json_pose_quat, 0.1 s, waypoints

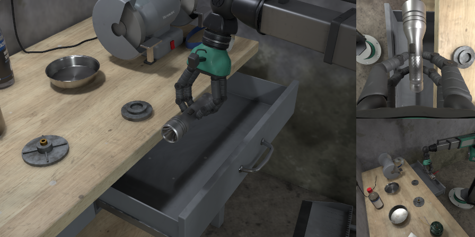R 553 490 953, -20 30 -93, 67 73 9, 22, tips 19 -19 145, 18 19 146, -18 18 146, -18 -17 146. Camera -236 654 1509, 80 -12 -59, -16 -99 -1
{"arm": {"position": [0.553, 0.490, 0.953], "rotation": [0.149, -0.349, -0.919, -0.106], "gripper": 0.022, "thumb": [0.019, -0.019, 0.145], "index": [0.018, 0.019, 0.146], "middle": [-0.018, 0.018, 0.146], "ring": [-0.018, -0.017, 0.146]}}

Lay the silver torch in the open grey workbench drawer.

{"arm": {"position": [0.553, 0.490, 0.929], "rotation": [0.150, -0.350, -0.919, -0.106], "gripper": 0.007, "thumb": [0.019, 0.015, 0.126], "index": [0.018, -0.030, 0.112], "middle": [-0.018, -0.029, 0.113], "ring": [-0.018, 0.030, 0.113]}}
